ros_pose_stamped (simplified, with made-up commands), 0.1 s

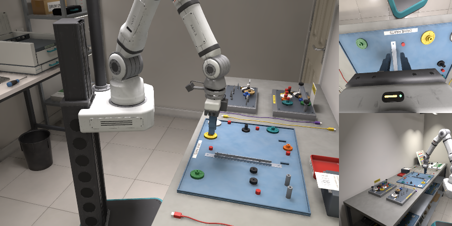R 375 -288 112, 0 0 -100, 33 94 0, 27. Base. Camera 174 -1234 615, 5 91 -42, 100 -5 0
pose: {position: {x: 0.3750, y: -0.2877, z: 0.1125}, orientation: {x: -0.167, y: -0.986, z: -0.002, w: 0.001}}
gripper: {position: 0.0267}
base: {forward: 0.0000, left: 0.0000, turn_left: 0.000}

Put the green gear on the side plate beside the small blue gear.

pose: {position: {x: 0.3495, y: -0.3354, z: 0.1093}, orientation: {x: -0.167, y: -0.986, z: -0.002, w: 0.001}}
